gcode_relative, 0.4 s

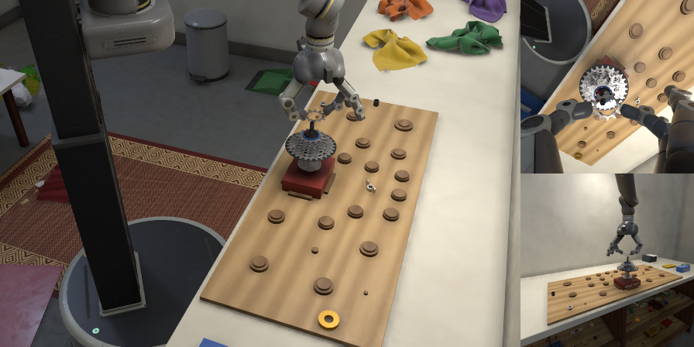R 443 -259 204, 1 0 -100, 100 2 1, 41, tips 0 -34 158, 30 100 173, 0 30 160, -30 100 173. Base. Camera 22 -1267 924, 21 74 -64, 96 -28 -1

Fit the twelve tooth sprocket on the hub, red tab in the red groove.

G91 G1 X-5.0 Y-2.7 Z-32.5 A0.1 B-0.3 C-0.8 S26.6
